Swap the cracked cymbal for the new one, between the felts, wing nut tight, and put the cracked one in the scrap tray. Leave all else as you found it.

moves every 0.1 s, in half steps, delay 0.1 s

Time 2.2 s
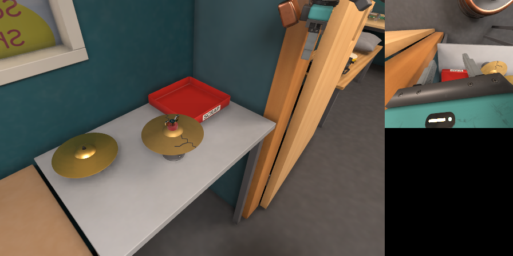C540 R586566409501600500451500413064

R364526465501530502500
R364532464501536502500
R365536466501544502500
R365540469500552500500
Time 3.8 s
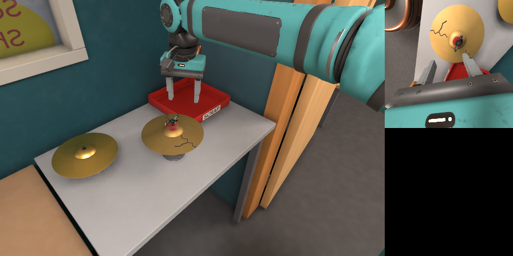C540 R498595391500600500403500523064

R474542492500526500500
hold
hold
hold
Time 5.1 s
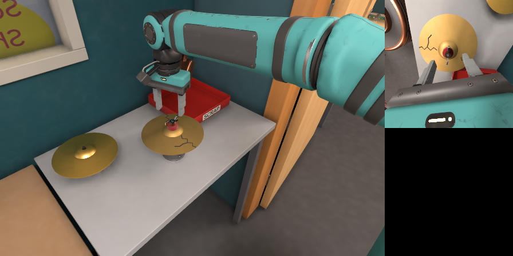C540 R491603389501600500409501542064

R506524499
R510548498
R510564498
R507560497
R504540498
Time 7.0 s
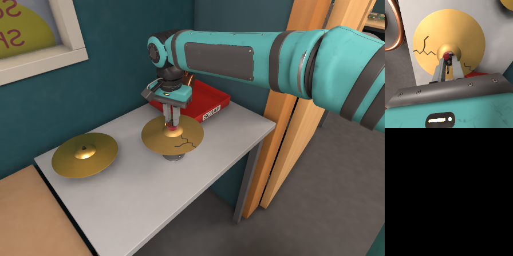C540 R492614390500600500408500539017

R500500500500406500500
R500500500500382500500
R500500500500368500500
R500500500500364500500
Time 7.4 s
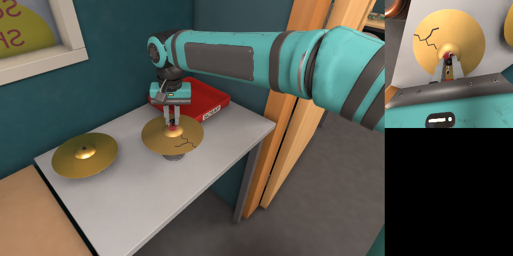C540 R492614389501600500401501487017

R500500500500364502500
R500500500499364502500
R498500499499364502500
R499500499501386501500
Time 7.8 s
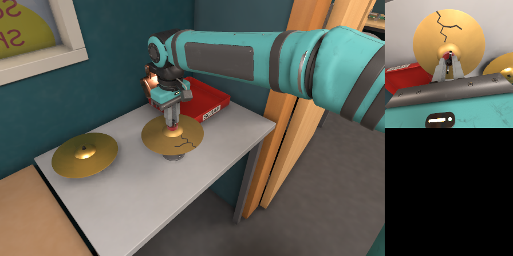C540 R492614390500600500446500416017

R499500498501428502500
R499500498501466502500
hold
hold
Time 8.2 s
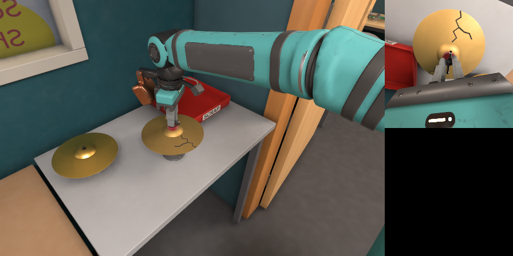C540 R492614390500600500474500403017

hold
R498500499500500500540
R498500499500500500540
R499500498501500502540
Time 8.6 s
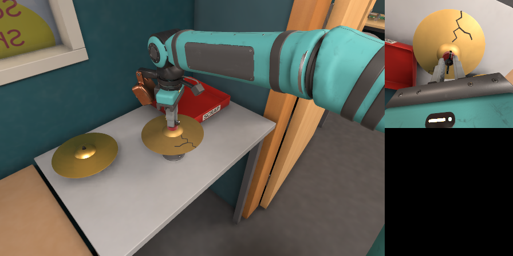C540 R492614390500600500475500403031

R501498498501500502522
hold
hold
R495498497500502500500
R470496487500514500500
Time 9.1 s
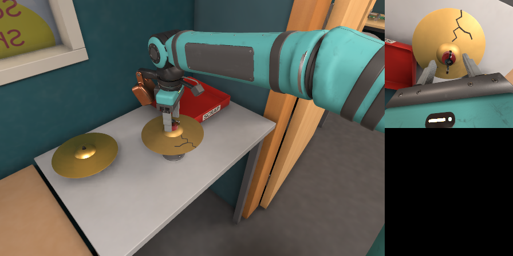C540 R492615390500600500475500403064

R443496473500530500500
R433498463500540500500
R441498456500544500500
R469496450500544500500
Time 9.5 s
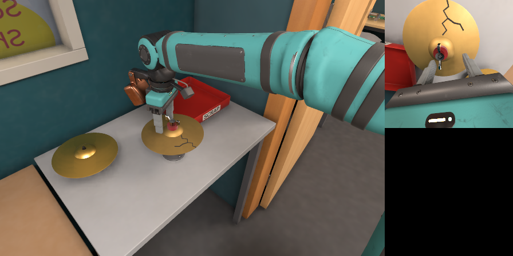C540 R484615387500600500463500407064

R495496447500546500500
R521496452500546500500
R538496463501546502500
R548498487500546500500
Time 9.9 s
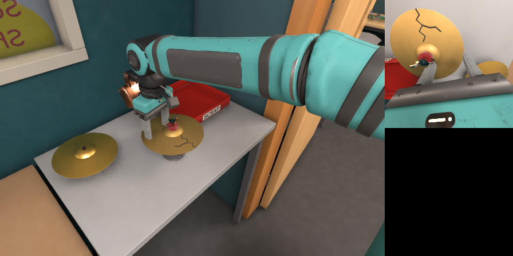C540 R482615379500600500440500420064

R548498509500544500500
R536498537500544500500
R522500557500544500500
R498498570500546500500
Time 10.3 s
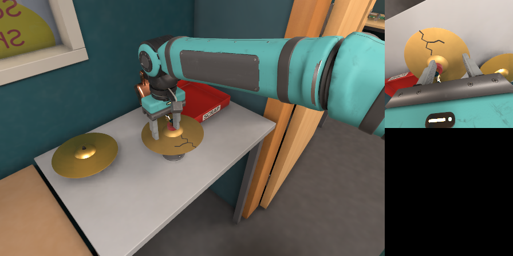C540 R489615379500600500422500438064

R476498573500546500500
R458498563501546498500
R445498546501544498500
R442498519502544501500
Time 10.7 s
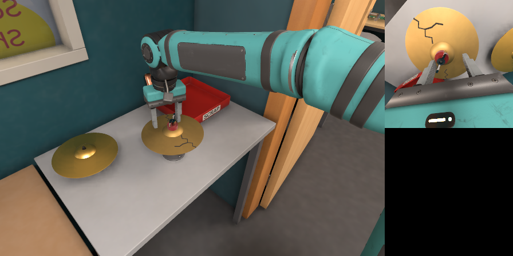C540 R485615392500600500407500464064

R448496492502544501500
R464496467502544501500
R482496451500546500500
R504498446500546500500
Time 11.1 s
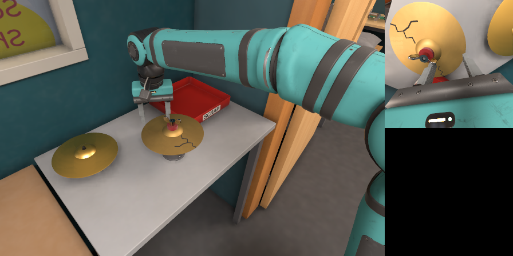C540 R477615391500600500401500489064

R524498454500546500500
R542498473500544500500
R554496497500544500500
R558496527500546500500
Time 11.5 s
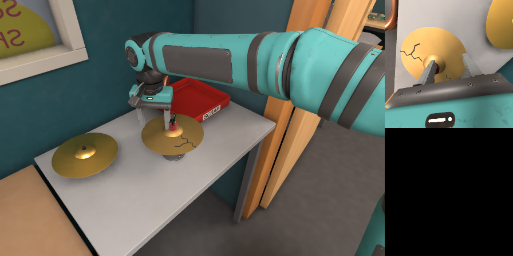C540 R481615385500600500401500515064

R552498552500546500500
R538498569500546500500
R520498575500544500500
R497498568500544500500
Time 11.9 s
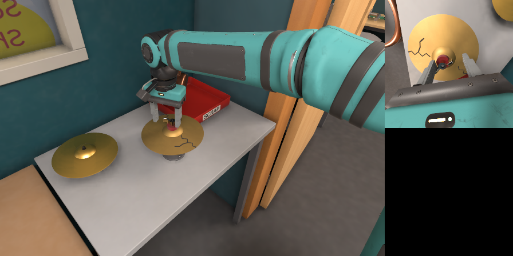C540 R488615391500600500407500537064

R476498556500544500500
R461498529502546499500
R451498505502546499500
R455496476502546499500
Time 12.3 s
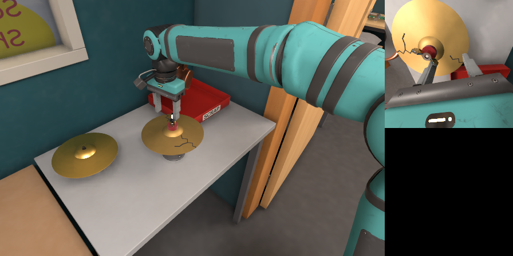C540 R486615401500600499420500560064

R465496459500544500500
R489496449500544500500
R513498450500544500500
R541498461500546500500
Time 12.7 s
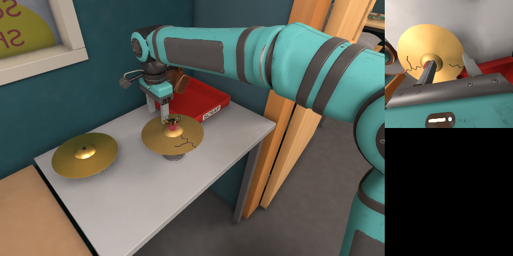C540 R480615397501600500438500578064

R562496477500546500500
R575496499500546500500
R575496511500544500500
R543498497500530500500
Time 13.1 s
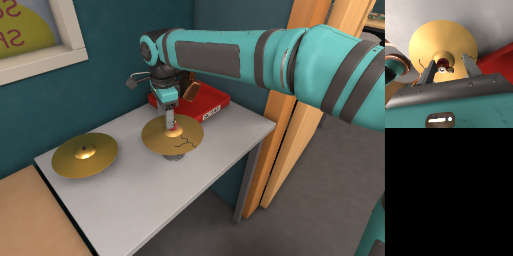C540 R489615393500600500463500593064

R509498474500516500500
R490498465
hold
hold
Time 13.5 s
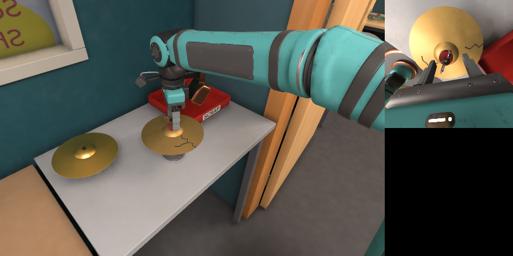C540 R492615391500600500473500596064

hold
hold
R501498498500500500460
R501498498500500500460
R501498498500500500460
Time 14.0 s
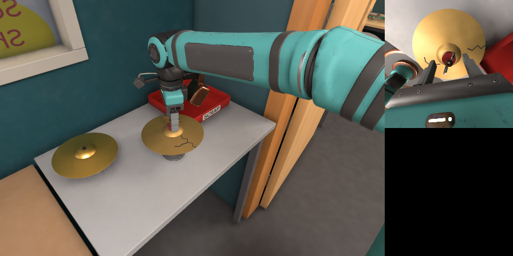C540 R492615390500600500473500596063

R501496498500500500460
hold
R501496498
R501496498500488500500
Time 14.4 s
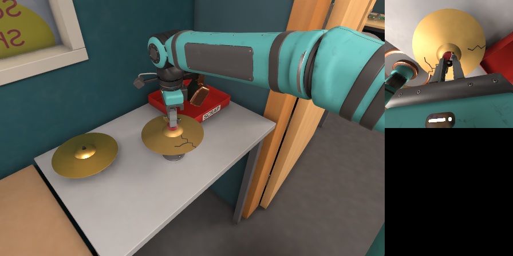C540 R492615390500600500473500596017

R501496498500468500500
R501494498500440500500
R501494498500412500500
R501494498500394500500
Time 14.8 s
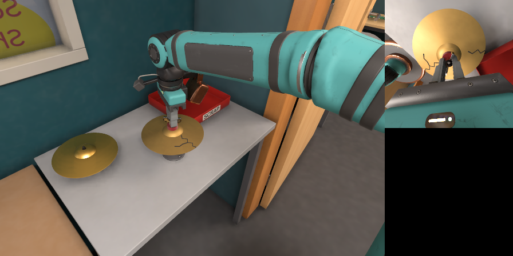C540 R492615390500600500454500589017

R501492498500384500500
R501492498500382500500
R500490497500380500500
R499490498500400500500
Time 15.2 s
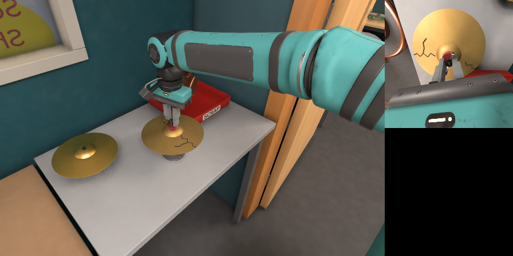C540 R492615390500600500410500543017

R499490498500438500500
R500490498500472500500
hold
hold
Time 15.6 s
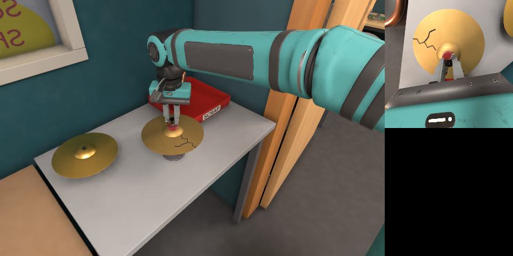C540 R492614390501600500400501508017

hold
R502480498
R502462498
R502444498
R498442500500494500500
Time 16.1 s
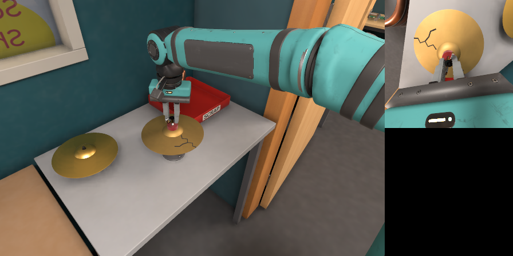C540 R492610390500600500400500508017

R487452507500470500500
R471468518500438500500
R455488528500406500500
R446502535500384500500
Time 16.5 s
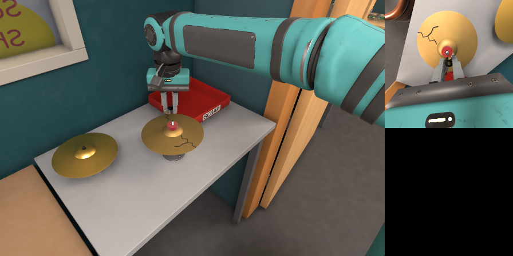C540 R490604391501600500400501494017

R439510538500372502500
R438514538499368502500
R438514539501366503500
R439514539501366501500
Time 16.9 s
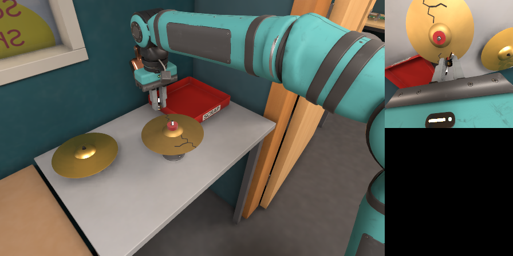C540 R480605397501600500427500432017

R439514539501366502500
R439514539500366500500
R438514540500366500500
R438514539500366500500
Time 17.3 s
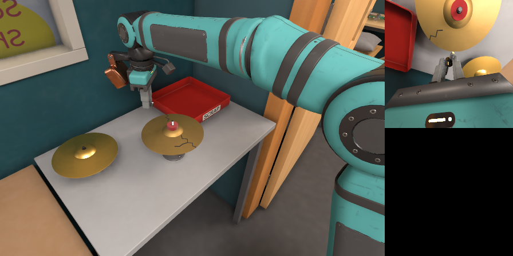C540 R469608405500600500505500400017

R438516540500366500500
R440524539500370500500
R446554533500384500500
R455586527500404500500
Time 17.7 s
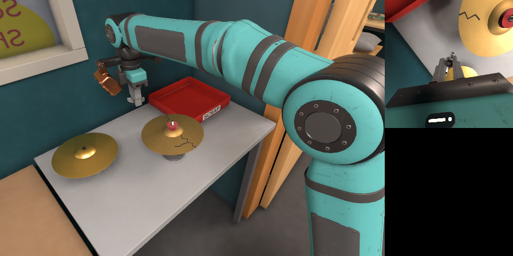C540 R460611411500600500565500424017

R471614516500436500500
R485628507
R496624500
R501614497
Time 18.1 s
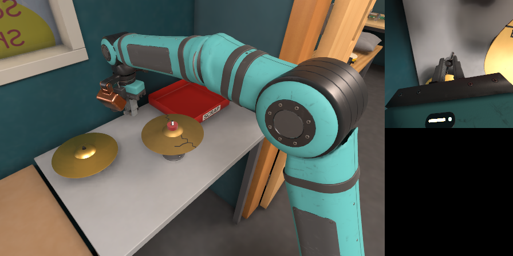C540 R453628415500600500591500459017

R501590497
R502564499
R501534497
hold
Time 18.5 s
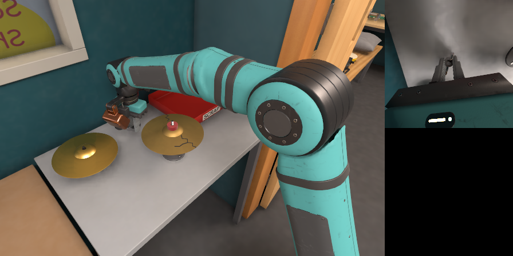C540 R453645415500600500592500460017

hold
hold
hold
R502498499500500500531
hold
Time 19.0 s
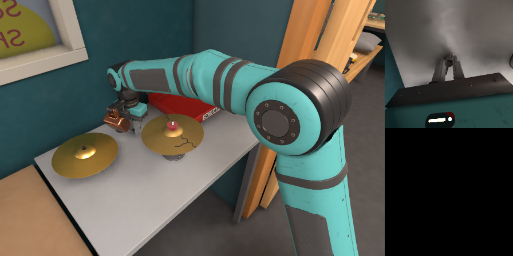C540 R453647415500600500592500460017

hold
R501496497
R501478497
R501446497
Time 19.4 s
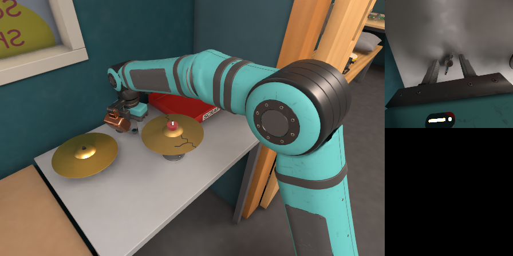C540 R453647415500600500592500460048

R501412497
R501384497
R506370493
R516366487500504500500
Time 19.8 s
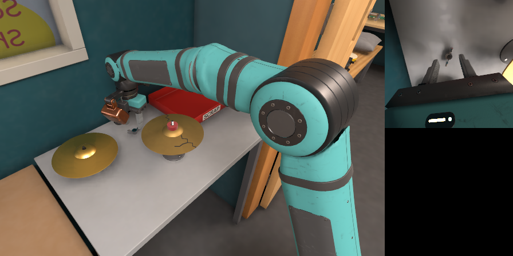C540 R454636415500600500592500460048

R536378473500510500500
R564402457500518500500
R589426440500524500500
R604450429500528500500
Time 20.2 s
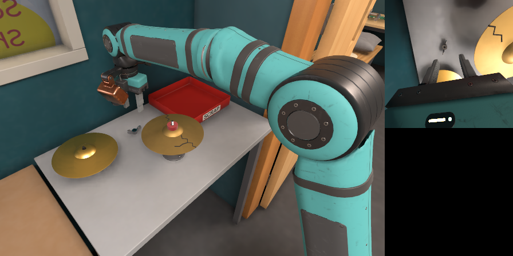C540 R460614411500600500589500455048

R610462425500530500500
R612470422500530500500
R610476424500530500500
R607484426500530500500
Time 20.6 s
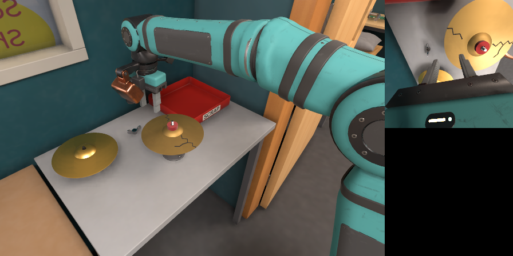C540 R476609400500600500581500442048

R586504441500524500500
R554532462
R526554481
R510562493
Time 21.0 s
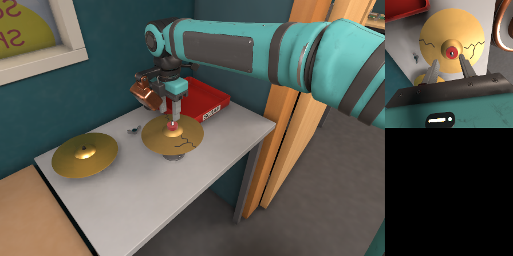C540 R491609390499600500572501431048

R503550497
R501528499
hold
hold
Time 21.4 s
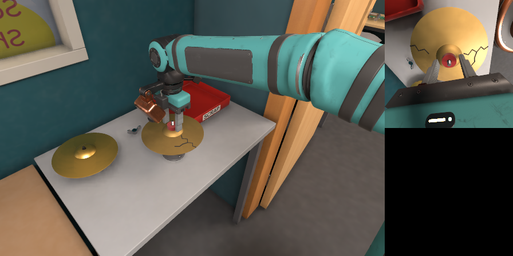C540 R492618390500600500572500431048

hold
R500496497500502500478
hold
hold
hold
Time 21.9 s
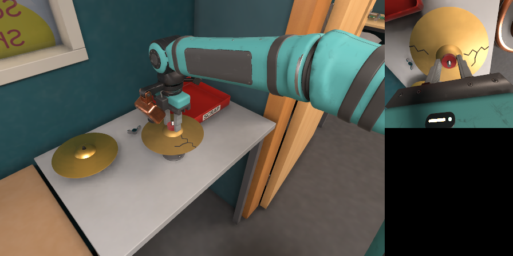C540 R492618390500600500571500430032

R501494499
R501480499
R501462499
R500448497500500500497
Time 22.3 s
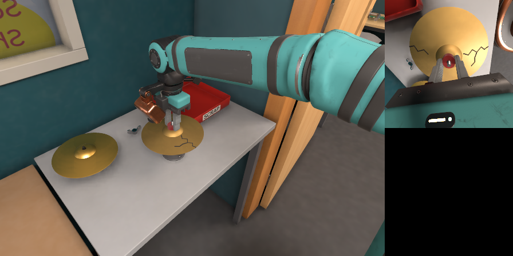C540 R492617390500600500571500430029

R500442497
R500440497
R499444501
R484458524
